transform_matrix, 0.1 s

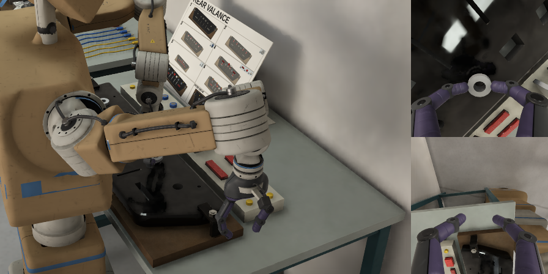R 338 -304 157, 0 0 -100, -100 1 0, 45, tips 0 -32 146, 0 30 146. L 298 158 54, 11 16 -98, 59 79 19, 33, tips 0 25 130, 0 -24 130. Base. Camera -155 -1245 1031, 33 78 -52, 93 -37 4
right matrix: -0.009 -1.000 0.000 0.338 -1.000 0.009 0.001 -0.304 -0.001 0.000 -1.000 0.157; gripper: 0.045; thumb: 0.000 -0.032 0.146; index: 0.000 0.030 0.146
left matrix: -0.801 0.588 0.112 0.298 0.599 0.786 0.155 0.158 0.003 0.192 -0.981 0.054; gripper: 0.033; thumb: 0.000 0.025 0.130; index: 0.000 -0.024 0.130
base: 0.000 0.000 0.000

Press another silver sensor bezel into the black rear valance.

right matrix: -0.009 -1.000 0.000 0.339 -1.000 0.009 0.001 -0.303 -0.001 0.000 -1.000 0.157; gripper: 0.046; index: 0.000 0.031 0.147
left matrix: -0.800 0.589 0.114 0.297 0.600 0.786 0.152 0.155 0.000 0.190 -0.982 0.053; gripper: 0.018; thumb: 0.000 0.021 0.129; index: 0.000 -0.018 0.128
